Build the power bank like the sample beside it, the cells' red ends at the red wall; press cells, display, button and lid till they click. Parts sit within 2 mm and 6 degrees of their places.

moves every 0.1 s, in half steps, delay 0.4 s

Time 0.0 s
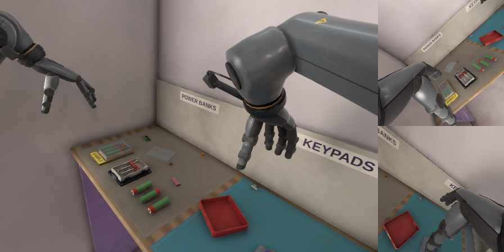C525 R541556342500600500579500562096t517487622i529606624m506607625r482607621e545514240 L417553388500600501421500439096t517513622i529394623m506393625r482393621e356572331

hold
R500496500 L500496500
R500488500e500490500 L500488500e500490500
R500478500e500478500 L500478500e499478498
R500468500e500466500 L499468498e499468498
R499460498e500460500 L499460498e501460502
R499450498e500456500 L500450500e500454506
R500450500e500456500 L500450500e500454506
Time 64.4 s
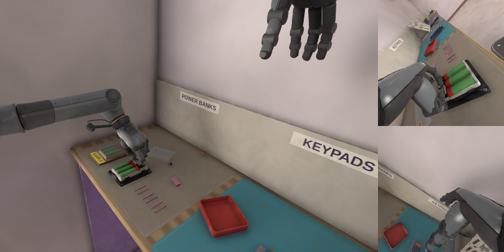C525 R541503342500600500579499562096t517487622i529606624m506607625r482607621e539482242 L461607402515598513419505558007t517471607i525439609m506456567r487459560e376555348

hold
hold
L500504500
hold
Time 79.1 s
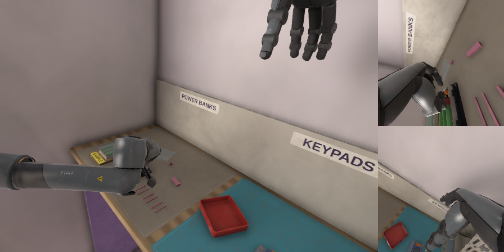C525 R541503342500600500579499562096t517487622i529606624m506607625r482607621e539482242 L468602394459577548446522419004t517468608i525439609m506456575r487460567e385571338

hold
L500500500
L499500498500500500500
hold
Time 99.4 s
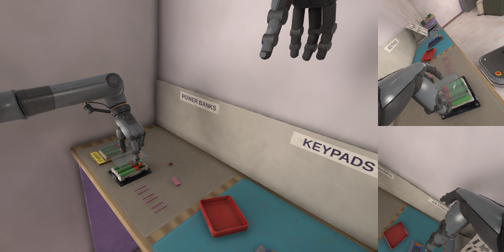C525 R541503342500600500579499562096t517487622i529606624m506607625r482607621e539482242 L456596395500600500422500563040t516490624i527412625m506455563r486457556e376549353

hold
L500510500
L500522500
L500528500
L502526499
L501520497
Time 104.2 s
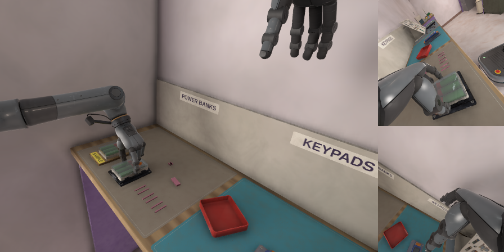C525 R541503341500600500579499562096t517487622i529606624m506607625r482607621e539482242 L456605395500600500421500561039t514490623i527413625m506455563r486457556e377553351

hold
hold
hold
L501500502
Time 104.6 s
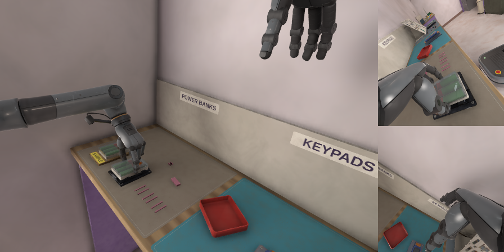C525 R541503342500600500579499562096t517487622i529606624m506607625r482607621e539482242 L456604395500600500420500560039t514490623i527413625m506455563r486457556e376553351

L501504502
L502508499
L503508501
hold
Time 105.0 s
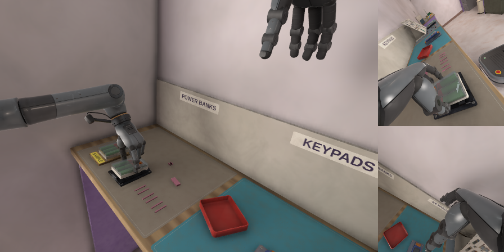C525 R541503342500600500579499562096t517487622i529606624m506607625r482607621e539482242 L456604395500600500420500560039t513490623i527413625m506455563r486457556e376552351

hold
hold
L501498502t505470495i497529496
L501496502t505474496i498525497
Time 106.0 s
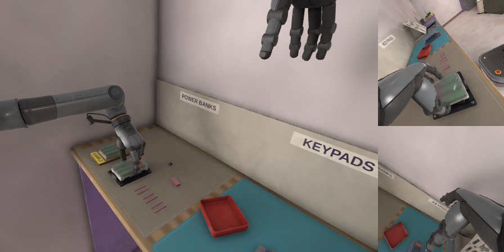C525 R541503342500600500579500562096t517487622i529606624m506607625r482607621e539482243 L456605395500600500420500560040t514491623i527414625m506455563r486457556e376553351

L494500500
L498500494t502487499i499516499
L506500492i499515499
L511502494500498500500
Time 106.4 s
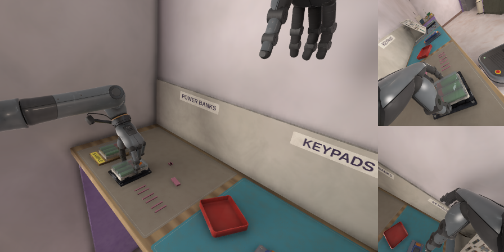C525 R541503341500600500579499562096t517487622i529606624m506607625r482607621e539482242 L456605396500600500421500561040t515490624i527412625m506455563r486457556e377553351

L509502501
L503500508i499512500
L497502510
L492502507t502484499
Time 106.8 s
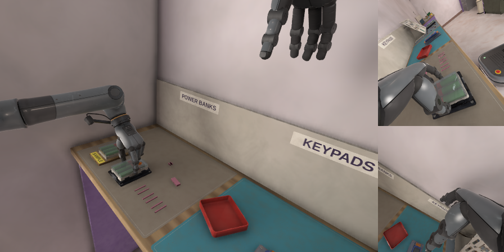C525 R541503342500600500579500562096t517487622i529606624m506607625r482607621e539482242 L456605395500600500420500560041t514492623i527414625m506455563r486457556e376553351

L494502500
L498502494t502487499
L501502497
L505502502
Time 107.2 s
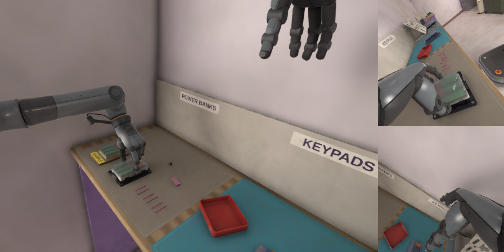C525 R541503341500600500579499562096t517487622i529606624m506607625r482607621e539482242 L456605396500600500420500560040t515490623i527412625m506455563r486457556e377553351

L505502502
hold
hold
Lt501491500i499509500
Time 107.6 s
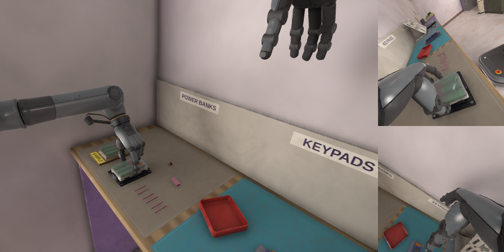C525 R541503342500600500579499562096t517487622i529606624m506607625r482607621e539482242 L456605395500600500420500560040t515490623i527412625m506455563r486457556e377553351

Lt500498500i500502500
Lt500501500i500499500
Lt500501500i500499500
Lt500502500i500498500
Lt500502500i500498500
Lt501507500i501495500m500501503r500501503
Li500496500m500500506r500501505
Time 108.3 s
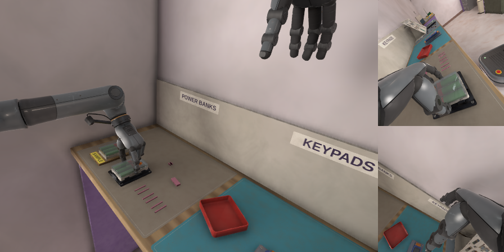C525 R541503342500600500579499562096t517487622i529606624m506607625r482607621e539482242 L456605395500600500420500560043t515492623i527411625m506455563r486457556e377553351

Li500499500m500500506r500501505
Lt501503500m500500506r500501505
Lm500500505r500501505
Lm500501505r500501505
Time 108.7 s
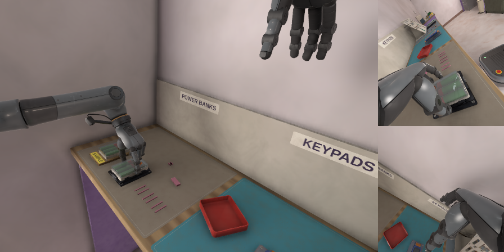C525 R541503342500600500579500562096t517487622i529606624m506607625r482607621e539482242 L457605396500600500420500560048t515496623i528407625m506456565r487458558e377553351

L500498500
L500490500
L500480500
L500468500
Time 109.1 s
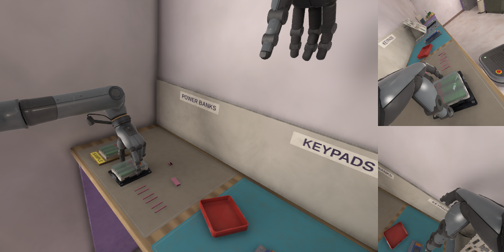C525 R541503342500600500579499562096t517487622i529606623m506607625r482607621e539482242 L457605396500600500420500560052t516500623i528407625m506456572r487459564e377553351

L497456503t500504500i500496500
L487440517t501508500i501492500
L477430530
L472436535
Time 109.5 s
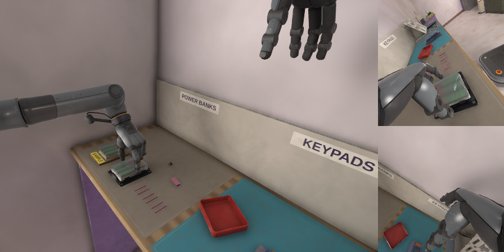C525 R541503342500600500579500562096t517487622i529606624m506607625r482607621e539482242 L457602396500600500420500560052t516500623i528407625m506456575r487460566e376552351

L475448532t500501500
L483464523
L490480514
L496492506
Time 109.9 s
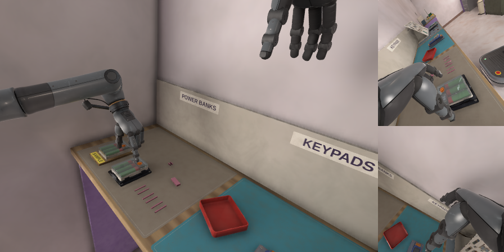C525 R541503342500600500579499562096t517487622i529606624m506607625r482607621e539482242 L453589400500600500420500560064t517508623i529399625m506456575r487459566e375547354

hold
hold
hold
hold
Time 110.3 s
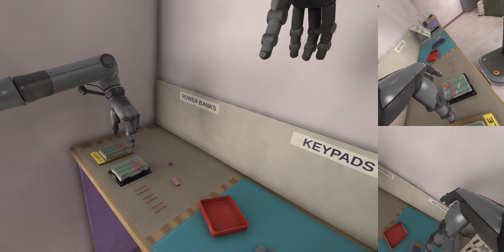C525 R541503342500600500579499562096t517487622i529606624m506607625r482607621e539482242 L450583404500600500420500560064t517509623i529399625m506456575r487459566e375544355

hold
hold
hold
hold
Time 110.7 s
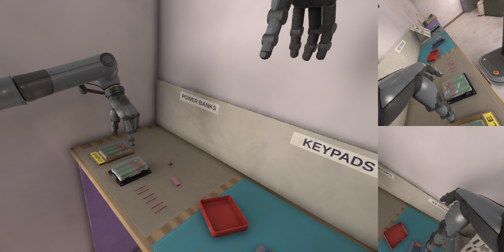C525 R541503342500600500579499562096t517487622i529606624m506607625r482607621e539482242 L450583404500600500420500560064t517509623i529399625m506456575r487459566e375544355

hold
hold
hold
hold
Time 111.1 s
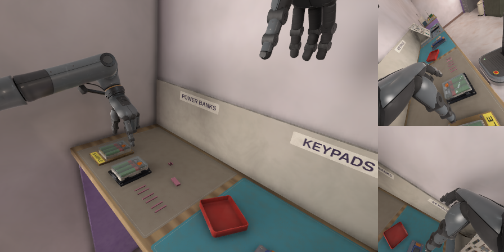C525 R541503342500600500579499562096t517487622i529606624m506607625r482607621e539482242 L450583404500600500420500560064t517509623i529399625m506456575r487459566e375544355

done
